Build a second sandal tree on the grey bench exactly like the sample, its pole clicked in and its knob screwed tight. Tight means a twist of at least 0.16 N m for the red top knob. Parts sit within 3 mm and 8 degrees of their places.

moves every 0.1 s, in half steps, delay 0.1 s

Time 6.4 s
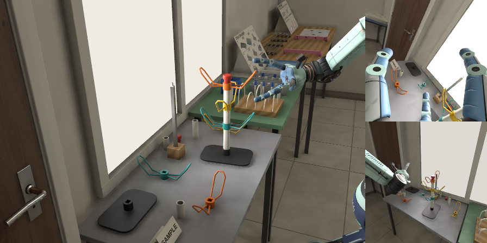C525 R564606542405507469469501595142t500418647i571541647m429541647e649545501

hold
R500496500
R500486500e503486501
R500472500e502472503
R500462500e504462502
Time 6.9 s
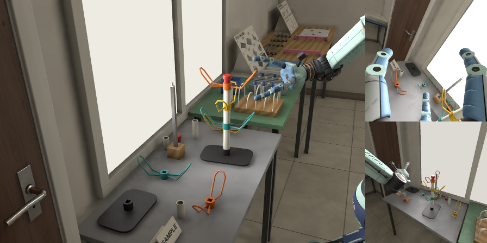C525 R564604542405507469469501595142t500418647i571541647m429541647e650544501

R500454500e505460497
R500446500e507460493
R500452500e505460497
R500458500e503460501
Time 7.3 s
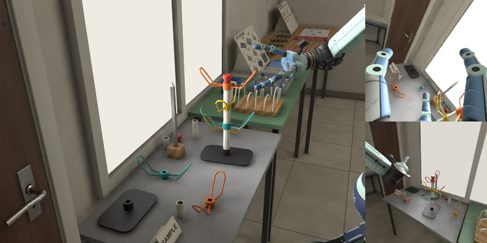C525 R564593542405507469469501595142t500418647i571541647m429541647e651536500

R498460501e501460502
R498458501e501460502
R499458498e501458502
R500458500e501456502
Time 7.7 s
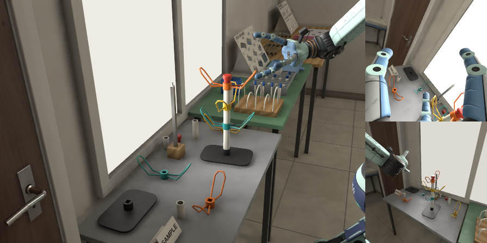C525 R564584543405507469469502595142t500418647i571541647m429541647e652527500

R498456501e499456503
R498458501501500502500e500456504
R500460500e499454506
R500462500e498452508
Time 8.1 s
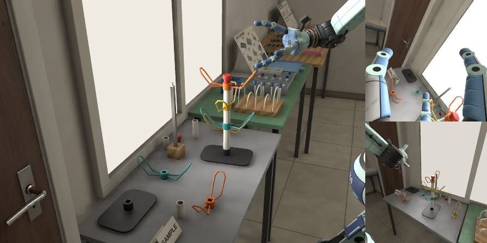C525 R563575543405506469469501595142t500418647i571541647m429541647e652517501

R500468500e496452512
R500480500499500498500e493456516
R500494500e496476509
hold
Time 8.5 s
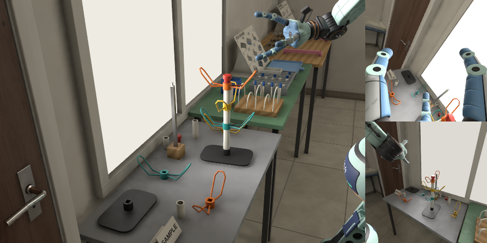C525 R563568543405506469469501595142t500418647i571541647m429541647e651507503

hold
hold
hold
hold
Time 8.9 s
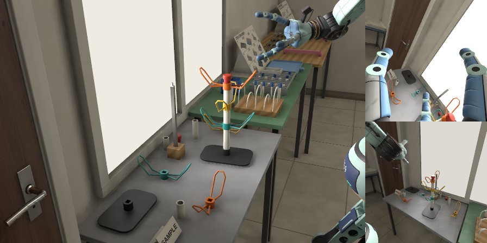C525 R564569542405507469469501595142t500418647i571541647m429541647e651507504

B503498500
B508492500
B515486500
B521480500
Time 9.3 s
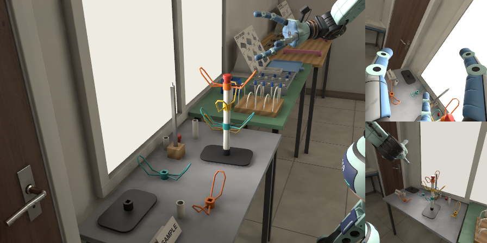C525 R562569544405507469469501595142t500418647i571541647m429541647e650507505

B527475500
B531471499
B535468499
B536466500
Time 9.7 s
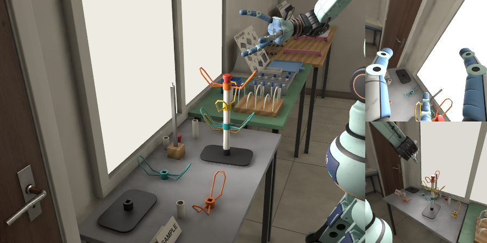C525 R552569558405507469469501595142t500418647i571541647m429541647e641507517

B537465500
B537466500
B534468500
R501500497 B531471500
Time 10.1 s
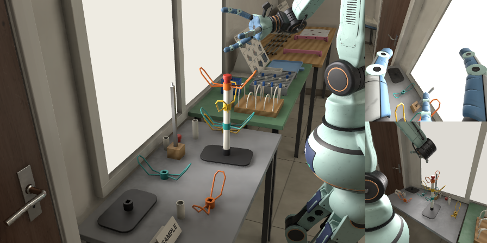C525 R538569576405507469469502595142t500418647i571541647m429541647e627507535

B527474499
B523479499
B516485500
B509491500
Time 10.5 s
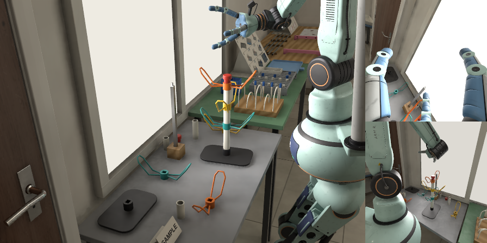C525 R529569589405507469469502595142t500418647i571541647m429541647e617507548

hold
hold
hold
hold
